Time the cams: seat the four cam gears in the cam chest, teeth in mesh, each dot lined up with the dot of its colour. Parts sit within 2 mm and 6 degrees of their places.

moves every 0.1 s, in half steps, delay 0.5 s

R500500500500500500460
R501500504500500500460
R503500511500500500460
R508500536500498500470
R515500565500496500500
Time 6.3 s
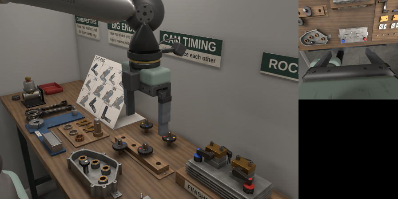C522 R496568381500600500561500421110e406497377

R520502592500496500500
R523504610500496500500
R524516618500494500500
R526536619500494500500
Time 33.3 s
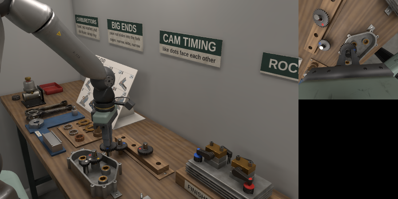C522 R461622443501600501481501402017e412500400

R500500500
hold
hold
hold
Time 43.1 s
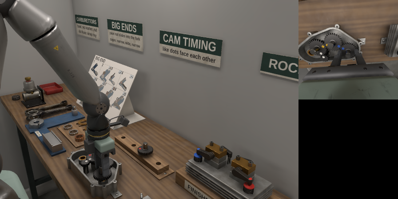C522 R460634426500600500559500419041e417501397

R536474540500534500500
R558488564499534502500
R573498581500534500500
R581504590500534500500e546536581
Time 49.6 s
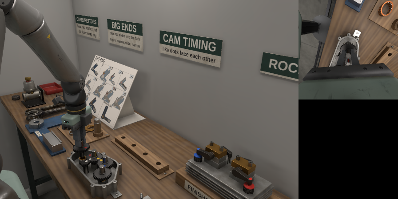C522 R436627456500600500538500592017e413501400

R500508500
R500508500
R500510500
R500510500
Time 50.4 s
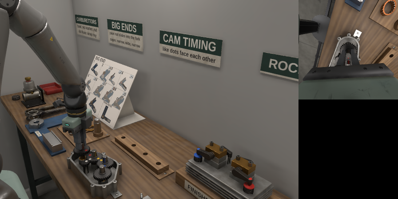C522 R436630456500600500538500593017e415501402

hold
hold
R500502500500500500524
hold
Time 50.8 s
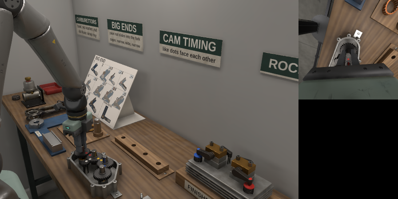C522 R436633456500600500538500593017e416502404

hold
hold
R498498499
R500488500
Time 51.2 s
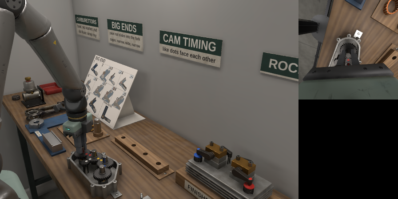C522 R436633456501600500538500593022e416502405

R500472500
R500442500
R500416500
R500410500
R500420500
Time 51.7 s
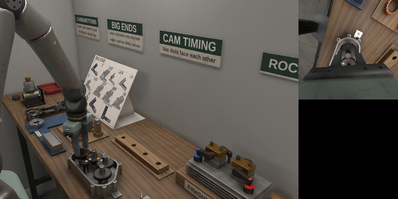C522 R436633456500600500538500593041e416502404

R500446500
R500474500
R501492502
R500498500
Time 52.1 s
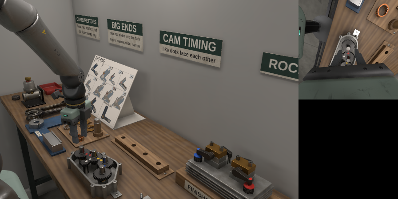C522 R436616456501600500538500593041e408498393

hold
hold
hold
hold
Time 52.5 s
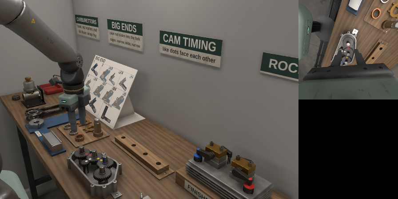C522 R436609456501600500538500593041e404497389

hold
hold
hold
hold
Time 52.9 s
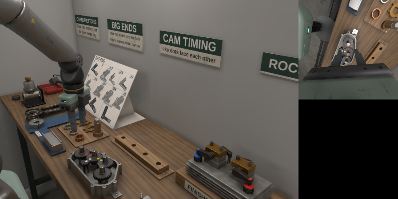C522 R436609456500600500538500593041e404497389

hold
hold
hold
hold
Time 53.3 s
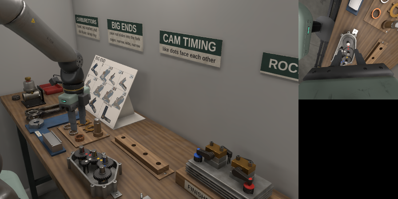C522 R436609456500600500538500593041e404497389

done
